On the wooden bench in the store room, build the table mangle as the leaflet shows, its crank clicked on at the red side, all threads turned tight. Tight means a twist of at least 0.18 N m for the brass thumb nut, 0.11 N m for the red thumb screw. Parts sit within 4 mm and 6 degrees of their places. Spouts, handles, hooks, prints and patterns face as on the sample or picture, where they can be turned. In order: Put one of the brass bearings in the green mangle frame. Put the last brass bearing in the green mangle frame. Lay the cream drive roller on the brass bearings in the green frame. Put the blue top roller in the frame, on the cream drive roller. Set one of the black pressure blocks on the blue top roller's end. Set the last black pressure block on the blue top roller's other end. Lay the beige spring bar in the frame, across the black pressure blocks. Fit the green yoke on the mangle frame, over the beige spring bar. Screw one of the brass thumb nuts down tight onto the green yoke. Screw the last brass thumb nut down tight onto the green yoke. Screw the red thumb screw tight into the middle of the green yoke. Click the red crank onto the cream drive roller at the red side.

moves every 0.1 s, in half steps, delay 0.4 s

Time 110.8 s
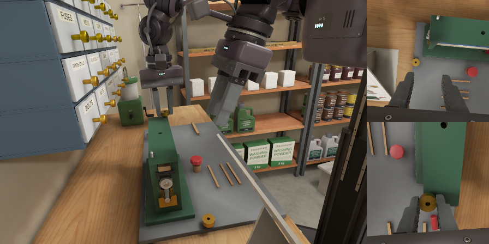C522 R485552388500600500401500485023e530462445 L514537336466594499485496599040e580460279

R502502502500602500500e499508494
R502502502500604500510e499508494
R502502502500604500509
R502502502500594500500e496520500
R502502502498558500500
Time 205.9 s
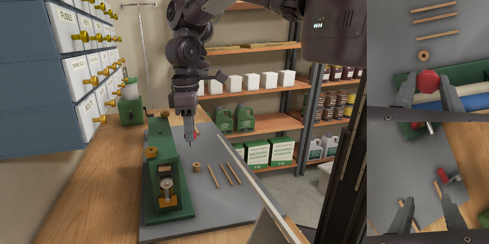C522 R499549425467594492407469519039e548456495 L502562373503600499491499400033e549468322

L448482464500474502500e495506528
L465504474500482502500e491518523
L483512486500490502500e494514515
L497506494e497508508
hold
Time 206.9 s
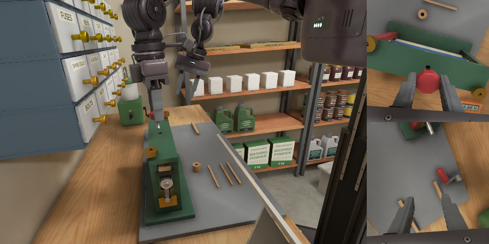C522 R499549425467594492407469519039e548456495 L484544362500600500532500405033e550458328

L504500496
hold
hold
L506506501
L506512501
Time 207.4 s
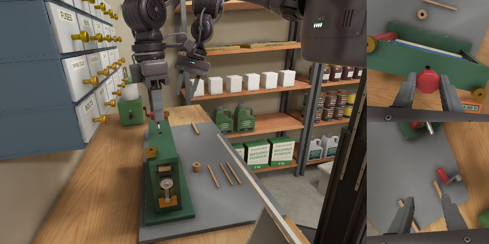C522 R499549425467594492407469519039e548456495 L484544362500600500532500405033e550459328

L506512499
L504510498
L504512498
L504514498
L502516498
L502514496
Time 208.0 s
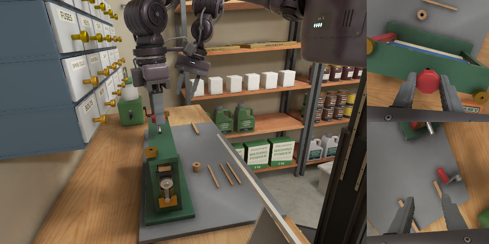C522 R499549425467594492407469519039e548456495 L484547362500600500532500405033e549460328

hold
hold
L502502498500544500507
L502502498502588500500
L502502498502602500500e505480513
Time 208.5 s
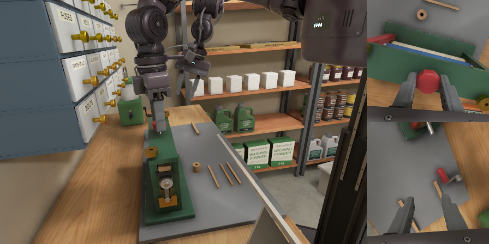C522 R499549425467594492407469519039e548456495 L485550362501600500532500405033e549462328

L502502496500602500500
L502502496502604500500e501494508
L502502498502604500500e498506504
L502502498500602500507e498508504
L502502498500602500500e497506506
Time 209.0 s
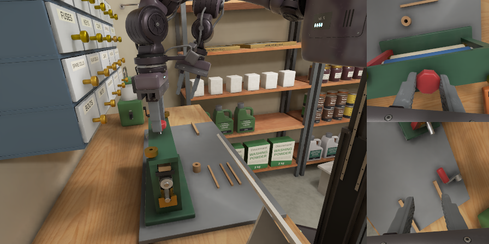C522 R500549425467594492407469519039e548456494 L484550362500600500481500402033e549459329

L502502498500604500500e497506506
L502502498500604500500
L504502496500602500500e497504506
L504502496500602500500e494514503
L504502496500602498500e495512506
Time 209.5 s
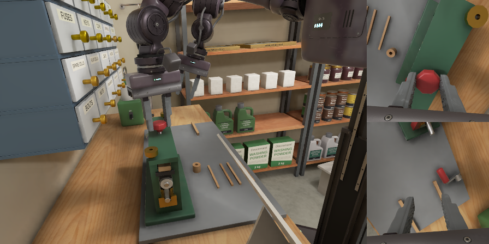C522 R499549425467594492407469519039e548456494 L484551362500600500408500462034e550457330

L504502498500602498510
L504502498500602500508e497504512
L504502498500596500500e495512508
L504502496498558498500
L504500498500512500500
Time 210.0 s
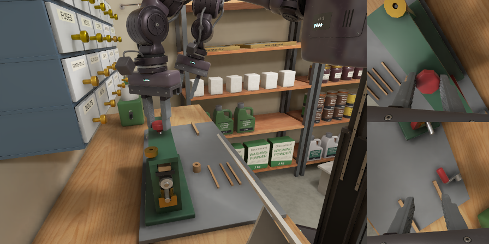C522 R499549425467594492407469519039e548456495 L484551362500600500423500564034e550457330

L502496498500462502500
L504498496500422500500
L504498496500406500500
L504500498500404500500
L504500498500404500500e493520505
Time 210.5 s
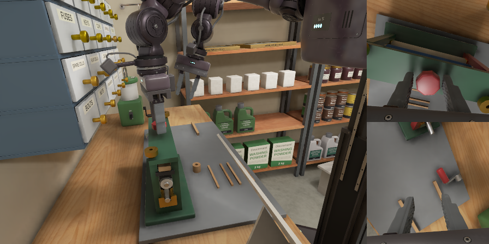C522 R499549425467594492407469519039e548456495 L484551362500600500467500594042e550457330

L504500498500404500500e497508506
L504498498500402500500
L506498499500402500500e497506508
L504498498500404500500e499500510
L504498498500404500500e499502508
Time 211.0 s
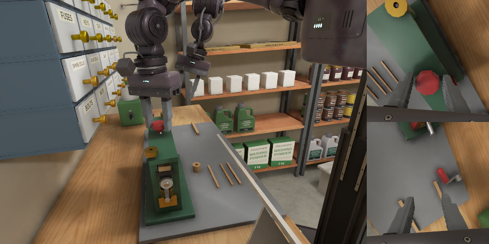C522 R499549425467594492407469519039e548456495 L484551362500600500407500538042e549463328

L504500498500404500500e499502508
L504498496500404500500
L504498498500404500500e497508508
L504500496500404500500e499498510
L504498498500404502500e497502510
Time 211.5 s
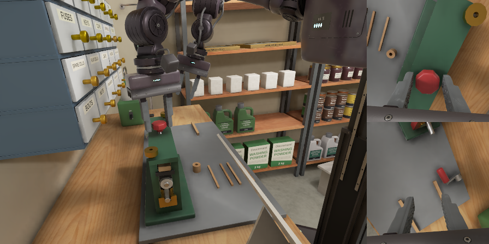C522 R499549425467594492407469519039e548456495 L484551362500600500420500440042e549463328

L504498498500404500497
L504500498500404500500
L504500498500410500500
L504500496500446500500
L504498496500482500497
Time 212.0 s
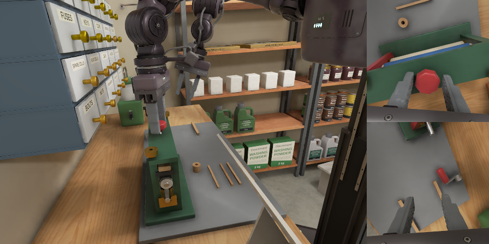C522 R499549425467594492407469519039e548456495 L484551362500600500501500400042e549464327

L504498498
L504498498500502500497
hold
L504500498500500502497
hold
